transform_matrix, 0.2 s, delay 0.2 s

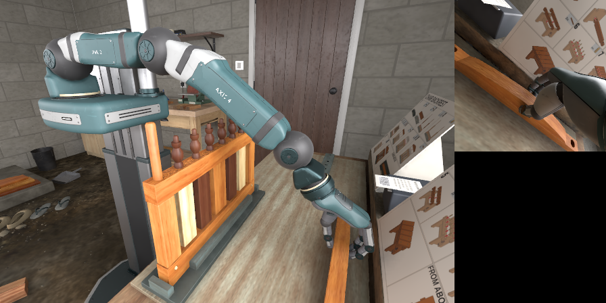R -11 754 843, -4 0 -100, -2 100 0, 24, tips 15 27 124, 22 66 125, 4 66 125. Base. Camera 429 737 1199, -81 -48 -34, -50 86 -2
matrix: -0.999 -0.016 -0.042 -0.011 -0.015 1.000 -0.002 0.754 0.042 -0.001 -0.999 0.843; gripper: 0.024; thumb: 0.015 0.027 0.124; index: 0.022 0.066 0.125; middle: 0.004 0.066 0.125
base: 0.000 0.000 0.000

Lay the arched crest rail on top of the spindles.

matrix: -0.999 -0.015 -0.041 -0.012 -0.015 1.000 -0.002 0.753 0.041 -0.001 -0.999 0.867; gripper: 0.009; thumb: 0.017 0.045 0.119; index: 0.021 0.055 0.122; middle: 0.004 0.059 0.123
